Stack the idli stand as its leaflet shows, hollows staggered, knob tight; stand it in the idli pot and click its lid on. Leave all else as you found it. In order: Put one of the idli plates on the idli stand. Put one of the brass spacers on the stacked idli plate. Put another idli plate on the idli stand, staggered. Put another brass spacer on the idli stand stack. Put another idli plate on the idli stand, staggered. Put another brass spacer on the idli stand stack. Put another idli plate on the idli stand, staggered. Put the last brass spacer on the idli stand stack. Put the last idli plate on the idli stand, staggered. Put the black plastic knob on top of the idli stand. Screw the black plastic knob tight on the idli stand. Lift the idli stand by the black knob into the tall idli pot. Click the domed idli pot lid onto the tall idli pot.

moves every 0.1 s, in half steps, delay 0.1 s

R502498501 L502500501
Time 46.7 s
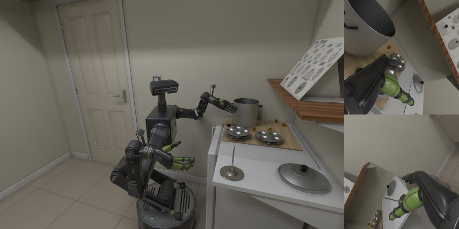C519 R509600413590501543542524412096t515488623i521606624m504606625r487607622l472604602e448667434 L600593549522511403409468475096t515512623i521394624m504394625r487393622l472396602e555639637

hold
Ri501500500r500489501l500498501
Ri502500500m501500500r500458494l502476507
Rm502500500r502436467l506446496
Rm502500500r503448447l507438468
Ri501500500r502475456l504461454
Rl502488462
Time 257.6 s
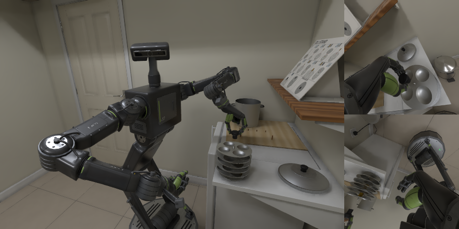C519 R510616394560495580496599509016t515531624i523563625m506563625r490540566l479539560e410565365 L570588434500600497401501515025t514473624i523433625m507433625r490457556l478458551e584533506

R501498503 L498538503
L499526502
L499520502
L498518503
L500514504
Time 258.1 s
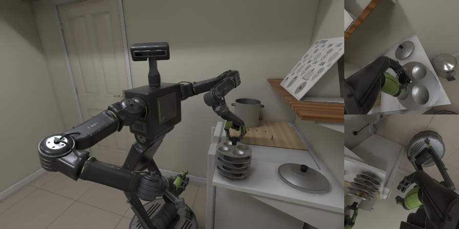C519 R510616394560495580496599509016t515531624i523563625m506563625r490540566l479539560e410565365 L570597434500600498401500515025t514473624i523433625m507433625r490457556l478458551e585538504

L500510504
L500508504
L499508502
L499506502
hold
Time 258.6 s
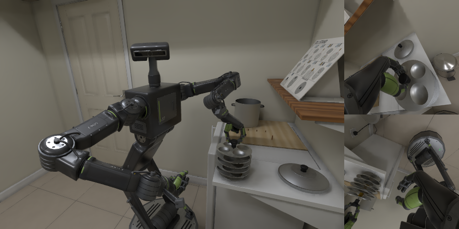C519 R510616394560495580496599509016t515531624i523563625m506563625r490540566l479539560e410565365 L570600434500600498401500515025t514473624i523433625m507433625r490457556l478458551e585540503

hold
hold
L500502504
L500506504500504500500
L498506503500522500500
L498502503501544503500e509498541
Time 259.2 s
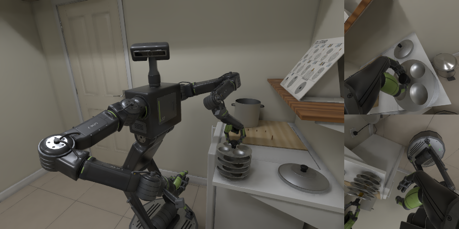C519 R510616394560495580496599509016t515531624i523563625m506563625r490540566l479539560e410565365 L570601435500600498401500515025t514473624i523433625m507433625r490457556l478458551e585540503

L498500503501572503500
L498502503501592503500
L496502502501602503500
L495504504501604503500e506520584
L495504504501594503500e500504564
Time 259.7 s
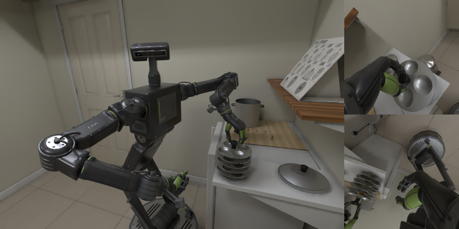C519 R510616394560495580496600509016t515531624i523563625m506563625r490540566l479539560e410565365 L570601435499600499433499575025t514472624i523432625m507432625r490457556l478458551e589543522

L495504504501584503500
L495506504501580503500
L495506504501578503500
L495506504502578504500t503482495i499511497m499509497e504520490
L495506504502580504500t504481495
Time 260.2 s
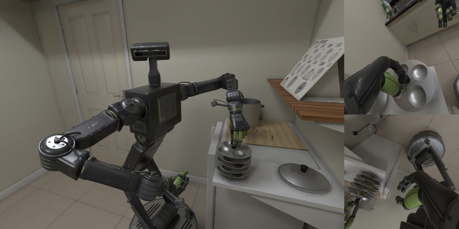C519 R510616394560495580496599509016t515531624i523563625m506563625r490540566l479539560e410565365 L570600434499600500507500600025t514473624i523433625m507432625r490457556l478458551e589546532

L493506503502584504500
L495506504503590502500t504480494i499511497
L494506506503596502500e502530426
L494506506502602504500e497524415
L495504504502606504500e489518401
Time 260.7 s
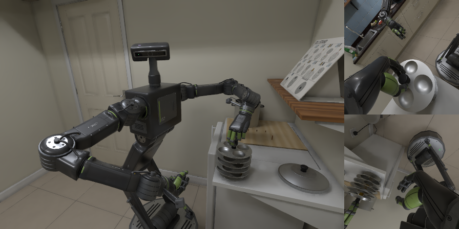C519 R510616394560495580496599509016t515531624i523563625m506563625r490540566l479539560e410565365 L571600434500600502576499565025t514473624i523433625m505434625r490457556l478458551e590554521

L495504504503606502500
L494502506503604502500t502480494m501506498e476504397
L497502505503598502500e472498414
L497502505503580502500
L497502505503554502500e480490454
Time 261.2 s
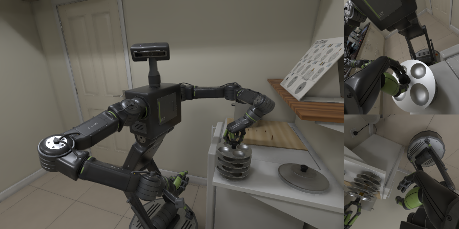C519 R510616394560495580496599509016t515531624i523563625m506563625r490540566l479539560e410565365 L570601434501600501597499476025t515474624i524434625m506434624r490457556l478458551e585555497

L498500506502528501500
L498500506
hold
hold
Lt501487497i499506498m500504499
Lt500497500i500501500m500501500
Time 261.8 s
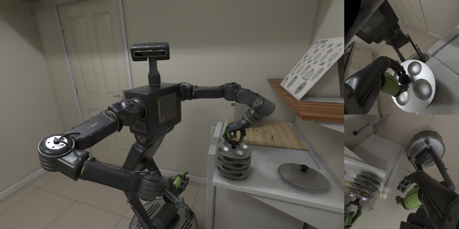C519 R510616394560495580496599509016t515531624i523563625m506563625r490540566l479539560e410565365 L570601434501600501588500452026t515475624i524433625m506434625r490457556l478458551e583554491

Lt500502500i500498500m500499500
Lt500503500i500496500m500496500
Lt500506500i500493500m500492500r500500501l500500501
Lt500508500i500492500m500490500r500500503l501502503
Lm500493500r500501503l501503504
L498498503t500503500r500502507l500501504
Lr500501504l500501502
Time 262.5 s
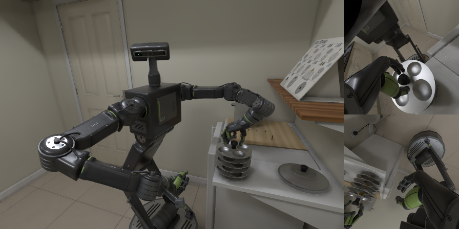C519 R510616394560495580496599509016t515531624i523563625m506563625r490540566l479539560e410565365 L570601434501600502588500452044t515483624i524425625m506424625r490458558l479460554e583554491

Lt500499500r500500504l500500502
L501498503498494499500r500500502
L500498504497474498500r500500502l500500502
L497500505494450494500r500500502
L496500507495424490500r500500502l501500502e524494567
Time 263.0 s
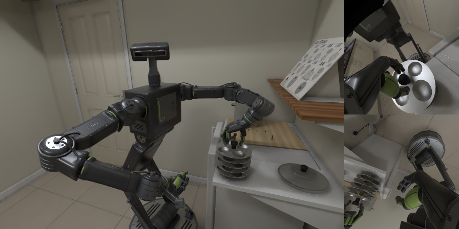C519 R510616394560495580496599509016t515531624i523563625m506563625r490540566l479539560e410565365 L570601434502600501591499460045t515483624i524424625m507423625r490459564l478461557e584554493

L497498505495406485500r500501501e523484576
L495498504498398485500r500501501
L494498501502396485500l500500501e510474566
L497496501504396486500
L498498499504396486500e498454544
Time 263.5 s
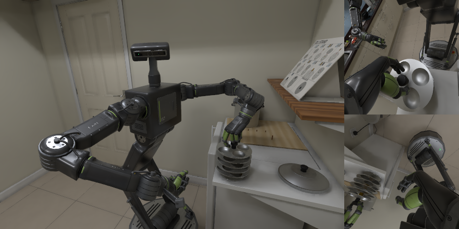C519 R510616394560495580496599509016t515531624i523563625m506563625r490540566l479539560e410565365 L569601435512599507590486542045t515483624i524424625m507423625r490460566l479461559e589550512

L501498498508396488500
L503496499508396491500
L503498499509398494500e484442495
L504498500510396495500
L506496502511396498500
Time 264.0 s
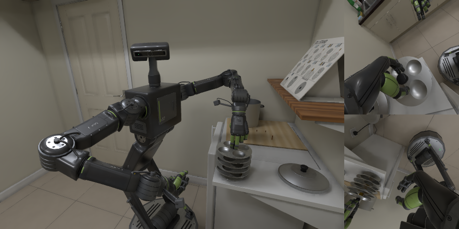C519 R510616394560495580496599509016t515531624i523563625m506563625r490540566l479539560e410565365 L569601434504597526515474595045t515483624i524424625m507423625r490460566l479461560e587536518

L506498502509396501500e478456467
L505498503506396502500
L506496506504396500500
L505496508501396498500e479468470
L505498508499396497500e477468469
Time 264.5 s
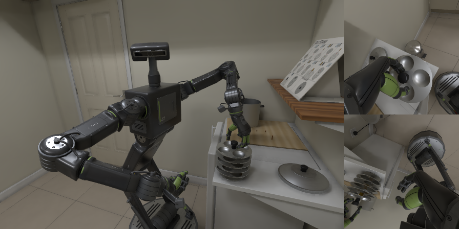C519 R510616394560495580496599509016t515531624i523563625m506563625r490540566l479539560e410565365 L570601434475594524431465564045t515483624i524424625m507423625r490460566l479461560e582525511

L502496508499396497500e476472466
L501496510499396497500
L499498509498396496500
L499498509498404496500e481486467
L497498508499422497500e482488472
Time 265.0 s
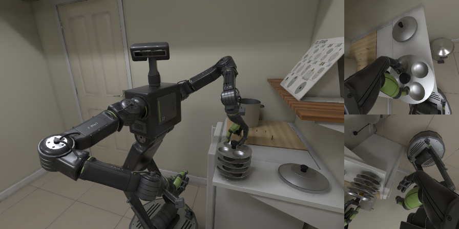C519 R510616394560495580496599509016t515531624i523563625m506563625r490540566l479539560e410565365 L570601435467594493408466478045t515483624i524424625m507423625r490460566l479461560e576519503

L498496506498446499500e488494481
L500498504500474500500
L501498503
hold
hold
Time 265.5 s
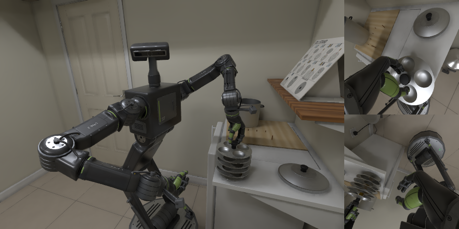C519 R510616394560495580496599509016t515531624i523563625m506563625r490540566l479539560e410565365 L570601435473594480425467442045t515483624i524424625m507423625r490460566l479461560e573517499

L498498499497500501500t500492500i500507500m500508500
L499498497t500489500i500511500m500511500
L501498498t500499500i500501501m500502501
Lt501491498i499503499m500503499r500500499l500500499
L499498502t502480495i499508498m499507497r500500497l500500497
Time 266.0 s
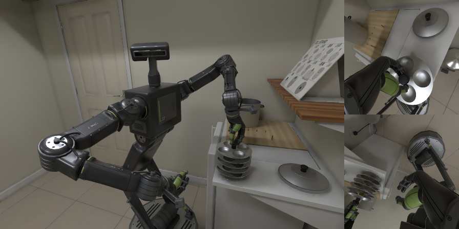C519 R510616394560495580496599509016t515531624i523563625m506563625r490540566l479539560e410565365 L570601434473594479426466443033t515478625i524429626m507429625r490460566l479461560e573517499

L499498502500504500500t503468490i498516496m499515495l501500497
L501498503500522500500r500500497
L502498501499544502500t503471489i498516496m500514495r500500497l501499498
L501500498501572503500r500500497l501500498
L501500498501594503500r500500497l500500498e516512527
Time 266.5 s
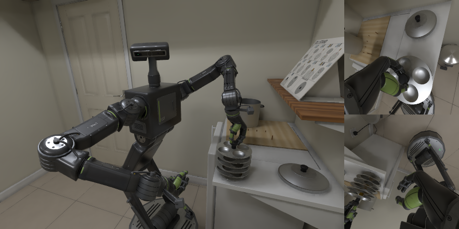C519 R510616394560495580496599509016t515531624i523563625m506563625r490540566l479539560e410565365 L570601434468594486414466462027t515473624i523431625m506432625r490460562l479460556e574518500

L499500497499602502500t502473490i498515496m500513495r500500497l500500498
L498500496499604502500t502474491i498514496m500512496l500500498
L496502495501604503500t501475491i499513496m500511496r500499497l500499498e521524527
L493502496501604503500t501477493i499512497m500510497l500499498
L492502497501604503500t501478493i499511497
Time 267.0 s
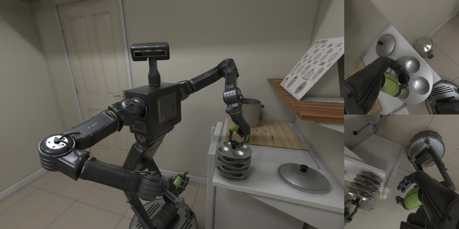C519 R510616394560495580496600509016t515531624i523563625m506563625r490540566l479539560e410565365 L570601434469594515415465541027t515473624i523431625m506432625r490460558l479460553e580522508

L491502499501604503500m499509497r499499499l500499499
L489502498501604503500t502479494i498510498e517536511
L490502501501604503500r499499499e516538505
L489502502501604503500r500498499e514540500
L490502505502604504500m500508498e511540493
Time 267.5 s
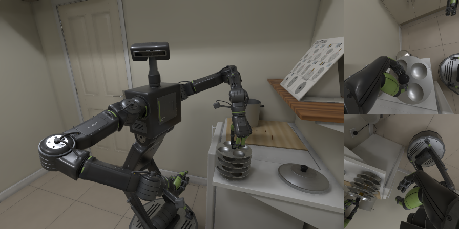C519 R510616394560495580496599509016t515531624i523563625m506563625r490540566l479539560e410565365 L570601433499594534495466594028t514475624i523432625m505432624r490458556l478458551e585532513

L490502505502606504500e510540485
L491502506502606504500e507538481
L491502506502604504500e503532476
L492502509502604504500t502479494i500508498m501506498e501530472
L494502510502604501500e499526468
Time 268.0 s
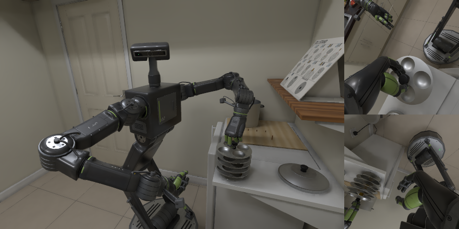C519 R510616394560495580496599509016t515531624i523563625m506563625r490540566l479539560e410565365 L569601433526594522570466563028t515475625i523433625m505433625r490457556l478458551e587541509

L495500508502604501500t501479494e496518469
L496500510503606502500t501480494i499507498m500505498e494514465
L498500511503606502500e493510467
L499500509503604502500e492506471
L500500507503604502500t501477493i499509498m500507498e493506474
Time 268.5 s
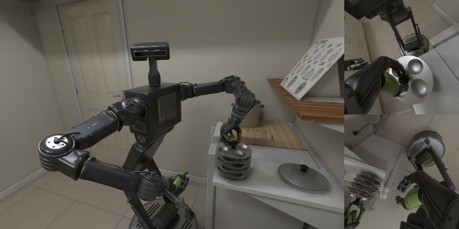C519 R510616394560495580496599509016t515531624i523563625m506563625r490540566l479539560e410565365 L569601434532594487588465468028t516475624i524432625m506432625r490457556l478458551e586546502

L500500507502604501500t501475492i498510497m500508497
L503500507502602501500t501474491i498511497m500509497
L502500504502584501500t500475492e494496487
L501500503503560499500i499512497
L498500503503532499500t500475492
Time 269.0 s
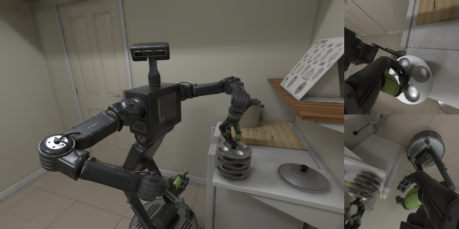C519 R510616394560495580496599509016t515531624i523563625m506563625r490540566l479539560e410565365 L570601434511594467533465412027t516474624i524431625m507432625r490457556l478458551e585546498

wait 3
Lt500482495i498509498m499507498
Lt500494499i499503500m500502500
Lt500501500i500499500m500499500
Lt500503500i500497500m500497500
Lt500504500i500495500m500495500
Lt499509500i500491500m500491500r500502504l500501501
